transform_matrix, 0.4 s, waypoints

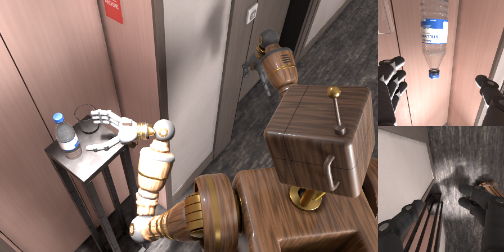R 760 -90 1191, 6 9 -99, -76 -65 -10, 56, tips 0 -38 145, 23 36 147, 0 36 147, -23 100 131. L 435 556 1339, 10 100 -1, -99 10 4, 113, tips 0 67 145, 23 -65 146, 0 -65 146, -23 -64 146. Camera -302 346 2295, 60 -9 -79, -12 -99 2
right matrix: 0.651 -0.757 0.062 0.760 -0.759 -0.645 0.088 -0.090 -0.026 -0.104 -0.994 1.191; gripper: 0.056; thumb: 0.000 -0.038 0.145; index: 0.023 0.036 0.147; middle: 0.000 0.036 0.147; ring: -0.023 0.100 0.131
left matrix: -0.043 -0.994 0.098 0.435 -0.005 0.098 0.995 0.556 -0.999 0.043 -0.009 1.339; gripper: 0.113; thumb: 0.000 0.067 0.145; index: 0.023 -0.065 0.146; middle: 0.000 -0.065 0.146; ring: -0.023 -0.064 0.146

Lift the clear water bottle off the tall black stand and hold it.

right matrix: 0.651 -0.757 0.062 0.761 -0.759 -0.646 0.088 -0.091 -0.026 -0.104 -0.994 1.191; gripper: 0.055; index: 0.023 0.036 0.146; middle: 0.000 0.035 0.146; ring: -0.023 0.103 0.128
left matrix: 0.001 -0.985 0.174 0.447 0.004 0.174 0.985 0.564 -1.000 0.000 0.004 1.331; gripper: 0.112; thumb: 0.000 0.066 0.145; ring: -0.023 -0.065 0.146
